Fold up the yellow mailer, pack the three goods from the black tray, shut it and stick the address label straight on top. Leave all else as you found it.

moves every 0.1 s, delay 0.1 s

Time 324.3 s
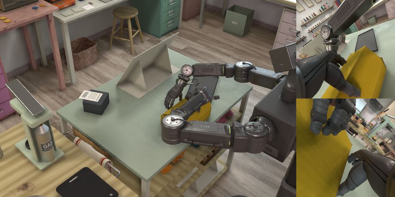C539 R543789604500600490429493430080t512493604i517585605m504586605r490586602l477585587e629736610 L566770584504598520529518406076t515508604i517420606m504419605r490419602l476418589e530725490

Rt504504501i502500500 Lt495489501
Lt495488501
Ri502501500 Lt495488501
Ri502501500 Lt495488501
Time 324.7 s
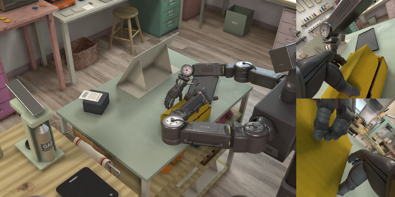C539 R543788604500600490429493430078t512495604i517585605m504586605r490586602l477585587e629736610 L565771585503598520529518406074t514506604i517420606m504419605r490419602l476418589e531726490

Rt504502500 Lt495488501
Rt505502500 Lt496488501
Lt496488501
Ri502499500 Lt496488501
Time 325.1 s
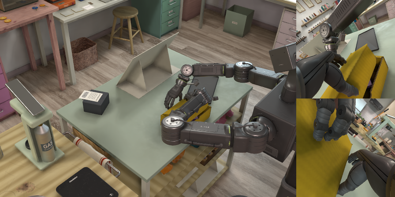C539 R543789604500600490429493430078t512496604i517586605m504586605r490586602l477585587e629736610 L565771585503598520529518406072t513504604i517420606m504419605r490419602l476418589e531726490

hold
Ri503499500 Lt497488502
hold
Lt497488501
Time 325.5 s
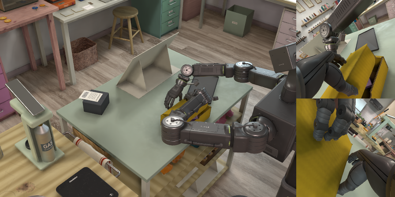C539 R543789604500600490429493430077t513496604i518585605m504586605r490586602l477585587e629736610 L565771585503598520529518406071t512503604i517420606m504419605r490419602l476418589e531726490

hold
hold
Ri502500500
hold
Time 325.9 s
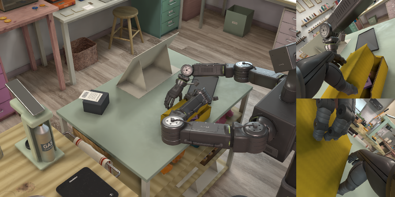C539 R543789604500600490429493430076t513496604i518585605m504586605r490586602l477585587e629736610 L565771585503598520528518406069t512501605i517420606m504419605r490419602l476418589e531726490

Rt505500500 Lt498490501
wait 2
Ri501500500
Lt499491501
Rt505501501i501499501
Ri501498501
hold
R502500498t505501500i501497501
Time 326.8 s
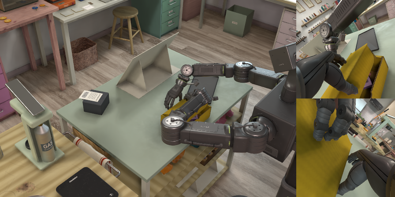C539 R543788604500600490429493430078t513495604i518585606m504586605r490586602l477585587e629736610 L565771585503598520528518406069t512501605i517420606m504419605r490419602l476418589e531726490

L500502501500501500500t499492500
L501506500498502500500
L502511498498503499500
L503514497499502500500
Ri501498500 L504515496501501500500
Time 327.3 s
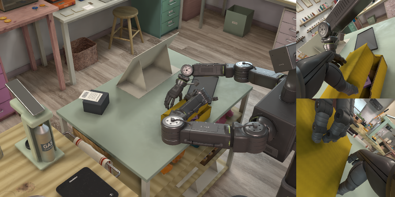C539 R543788604500600490429493430077t513496604i518585606m504586605r490586602l477585587e629736610 L565773585504598518527517405069t513501604i517420606m504419605r490419602l476418589e531726490

Ri501499500 L504512496502501501500
L503509497t497493501
hold
L501503499501500500500
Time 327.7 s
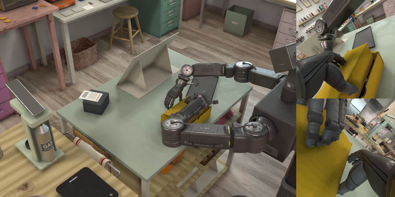C539 R543789604500600490429493430076t513496604i518584606m504586605r490586602l477585587e629736610 L566777584504598519526517405070t514501604i517418605m504419605r490419602l476418589e531729489

Ri501501500 Lt496493501m500501501
hold
Ri501501500 Li501502500
Lm499502501
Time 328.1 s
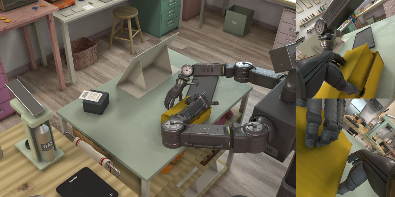C539 R543789604500600490429493430077t513496604i518585606m504586605r490586602l477585587e629736610 L567777583504598520527518405071t514502605i517418605m504418605r490419602l476418589e531730488

L501501500t495498501i501497501m499497501r500495500l500497498
L502502499499500500500t495503499i501492499m499491500r500492500l500494497
Ri501500500 L503502498499498500500t495504499m500490500
Rt504501500 L504502497499497499500t496502499i500495498m500493499r500495500l500497499
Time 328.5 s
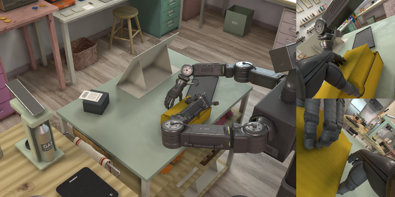C539 R543789604500600490429493430077t514496604i518585605m504586605r490586602l477585587e629736610 L567777583504598520527518405081t512507604i518413605m503413606r490413602l476414587e531730489

Ri501500500 L505502496499495498500t497501499i500497499m501499499r500498500l500499500
Rt501500500 L506503495498495498500i499498499
L506504495497495498500t501502499
Ri499500500 L505507496t503502500i499500500
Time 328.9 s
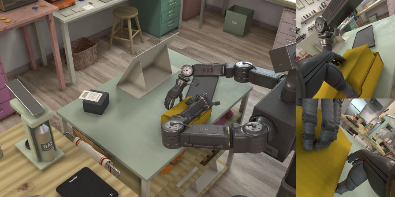C539 R543789603500600490429493430077t516496604i519586605m504586605r490586602l477585587e630736610 L568778582504598519532516407081t509508603i518410604m503409605r489410602l476413586e531731489

R500497501t497498501 L504510497498498499500m500502501e501501504
R498492504t496497501 L503512497t502501500m500503501e501503502
R497483507 L503512498
R499471508 L502511498t501500500m500504501
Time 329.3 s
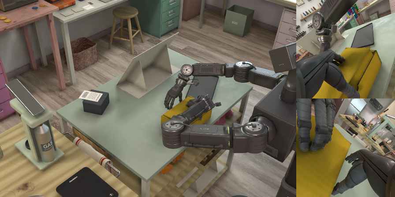C539 R543788604500600490429493430079t514494604i518586605m504586605r490586602l477585587e629736610 L569781581505598517534514407081t512510603i517410604m504408604r489410602l476413586e531732490

R504465506501502500500 L502509499
R513468499502506502500 Lm500505501
R524475491504513504500 L501500499500500500500i501500500m500506502
R537482482506521508500e564481541 L500492499502500501500
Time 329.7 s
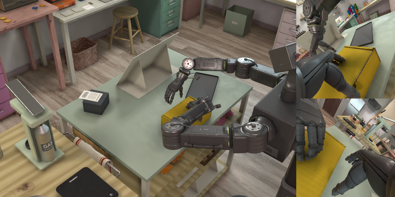C539 R544778606499600492427494432080t513493604i518586605m504586605r490586602l477585587e631732612 L569783581505598517534514407081t513510603i517411604m504408605r489410602l476413586e532733490

R548485476506527510500e572478539 L498487493504501501500
R556487472503530513500e576475533 L493487480506504502500
R561489471499530514500 L488490465508507503500m500498499
R563492471495530515500 L484495452510511503500m500497499
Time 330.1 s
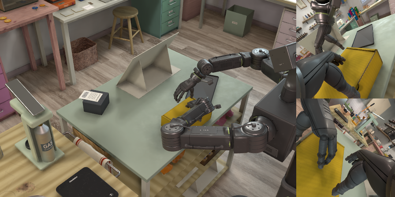C539 R557774600488599502411490455080t513493604i518586605m504586605r490586602l477585587e652725624 L568780578504598521532519407081t513510603i518411604m504414606r489410602l476413586e531733487

R563498472491529514500 L482499445511512503500
R562507473487528513500 L483501445511512503500
R557514475485526512500 L486501453509510502500
R549519479485522510500 L491501469506507502500
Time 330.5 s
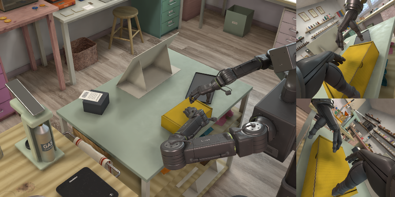C539 R576774592473596500405474486080t513493604i518586605m504586605r490586602l477585587e674727628 L562780563504595532520531407081t513510603i518411604m504411605r490410602l476413586e530732464

R537519484487517507500
R523514490
R511508495495505501500 L500500499
R504503497498502500500
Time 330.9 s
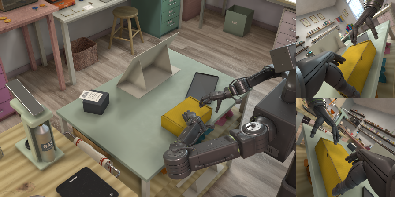C539 R586779587465594493406466506080t513493604i518586605m504586605r490586602l477585587e688738625 L560780557504593535515534407081t513510603i518411604m504411605r489410602l476413586e533732452

hold
hold
hold
hold
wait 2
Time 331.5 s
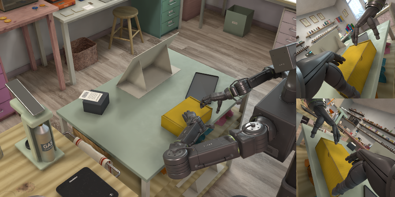C539 R587780586465594493406466508080t513493604i518586605m504586605r490586602l477585587e689739625 L560780557505593535515534407081t513510603i518411604m504411605r490410602l476413586e533731452

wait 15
R500507498500501500500 L498507497500501500500
R499514496500502500500 L496514496500502500500
R499518496 L496517496
R499516496 L497516497
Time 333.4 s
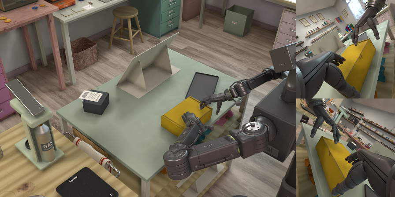C539 R587782586465594493406466509080t513493604i518586605m504586605r490586602l477585587e689740625 L560782557505594535514534407081t513510603i518411604m504411605r490410602l476413586e533732452

R499511498 L498511499
R498506500 L498506501
R493503504 L493502504
R486501507 L487500507e497495507
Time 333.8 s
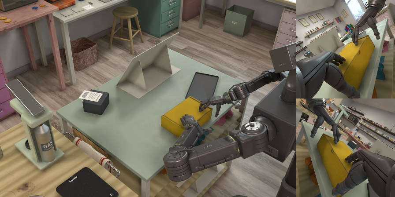C539 R586786585465594493406466509080t513493604i518586605m504586605r490586602l477585587e688743624 L559786557505593535514534407081t513510603i518411604m504411605r489410602l476413586e533734451

R477500512 L477499511e495490508
R469500516500499500500m499499501 L469499515500499500500e494488512
R464500519 L464499517
R462499520e468493503 L463499519
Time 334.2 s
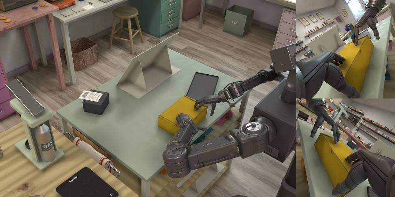C539 R579786589465594493406466509080t513493604i518586605m504586605r490586602l477585587e683743625 L552786560505594535514534407081t513510603i518411604m504411605r489410602l476413586e532732454

R462499520e468492502 L463499519500499500500
R463499519 L463499519
R467499517500499500500m500498500 L467499516
R473499514 L473499513
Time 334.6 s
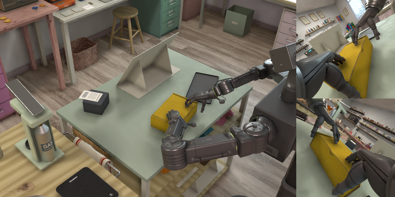C539 R567786595466594493406466508080t513493604i518586605m503586605r490586602l477585587e674741625 L540786567506594535515534407081t513510603i518411604m504411605r489410602l476413586e530728459

R482500510 L483499508
L491498504501499500500
hold
hold
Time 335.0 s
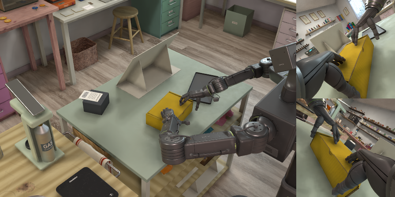C539 R561786599466594492406466507079t513493604i518586605m503586605r490586602l477585587e668739625 L534786570506593535515534407081t513510603i518411604m504411605r489410602l476413586e530725463

hold
L501500500
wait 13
Rm500500501
hold
L501501500
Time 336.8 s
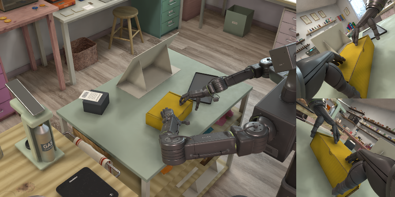C539 R561786599465594492406466507079t513493604i518586605m503586605r490586602l477585587e668739625 L534786570505593536515535407081t513510603i518411604m504411605r490410602l476413586e530726463

R500501499m500499500 L500502500
R496501499 L496503500499499501500
R488501499500501499500 L489501501497497501500
R477500499501502498500 L480499502495494501500
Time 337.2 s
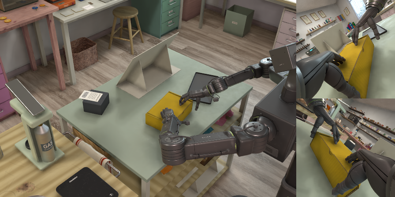C539 R561786599465593492406466508080t513493604i518586605m503586605r490586602l477585587e668739625 L534786570505593536516534407081t513510603i518411604m504410605r490410602l476413586e530726463

R466499499501503497500m500498500 L470498503493491501500
R458499500502504496500 L463497504491489501500
R454499500502504495500 L460497504490489501500m499502500
R458499499e453492486 L463496504491490501500
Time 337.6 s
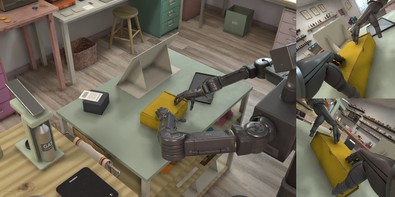C539 R552786599467594494406468510080t513493604i518586605m503586605r490586602l477585587e658739624 L526786571502595530522529407081t513510603i518411604m504408605r489410602l476413586e529722467

R466499499501503497500 L470497503493491501500m499504501e499482521
R477499499501502498500m500497501 L479497502495494501500m499504501e500486514
Rm500496501 Lm499505502e500492509
hold
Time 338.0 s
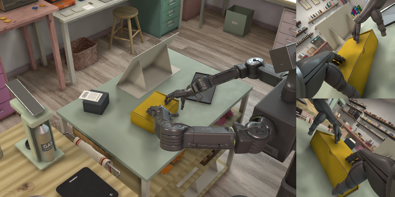C539 R540785599471596496405472512080t513493604i518586605m504587605r490586602l477585587e646737620 L516785572498597522531522408081t513510603i518411604m504408604r489410602l476413586e529716472

R499500500 L499500500499499500500m499505501
hold
Rm500496501
Lm499504501
Rm499497501
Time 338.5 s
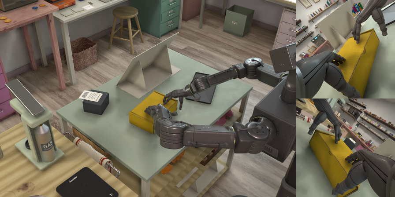C539 R539785599471596497405472513079t513493604i518586605m504585606r490586602l477585587e645737620 L514784572497598521532521408081t513510603i518411604m504410605r490410602l476413586e529715473

hold
Rm499497500
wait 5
Rm499498501
hold
Lm499503501
hold
hold
hold
B500500501
B501500503
Lm499503500 B501500505
B502500507
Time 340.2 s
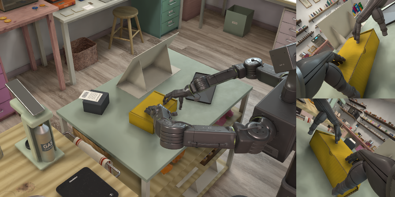C539 R539785599471596497405472512080t513493604i518586605m503586605r490586602l477585587e644737620 L514784571497598521533521408081t513510603i518411604m503410606r489410602l476413586e529715473

Rm500497500 B502500509
B503500511
Rm501497500 B503500512
B504499514
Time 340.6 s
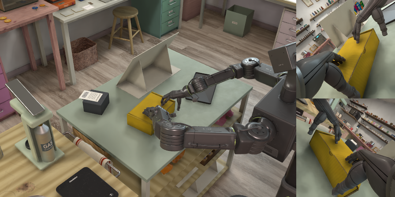C539 R535785597471596496405472510079t513493604i518586605m503585605r490586602l477585587e641737620 L511785568497598521535521409081t513510603i518411604m503410605r489410602l476413586e529715470

Lm499504501 B504499515
B504499516
Rm500499501 B504500516
B504500517
